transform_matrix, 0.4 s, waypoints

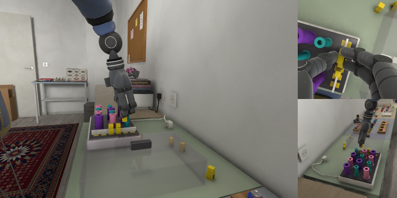R 668 -163 128, 23 8 -97, 21 -98 -4, 5, tips 0 -30 176, 15 -5 167, -15 1 170. Base. Camera 556 -750 301, 32 93 -18, 95 -32 4
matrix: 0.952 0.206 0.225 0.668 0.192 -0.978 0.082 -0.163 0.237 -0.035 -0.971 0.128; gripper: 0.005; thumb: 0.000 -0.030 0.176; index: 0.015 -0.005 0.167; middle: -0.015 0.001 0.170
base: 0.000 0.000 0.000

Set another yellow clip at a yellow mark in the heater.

matrix: 0.939 0.257 0.227 0.671 0.245 -0.966 0.078 -0.163 0.239 -0.017 -0.971 0.108; gripper: 0.000; thumb: 0.000 -0.021 0.173; index: 0.015 -0.004 0.167; middle: -0.015 -0.010 0.163
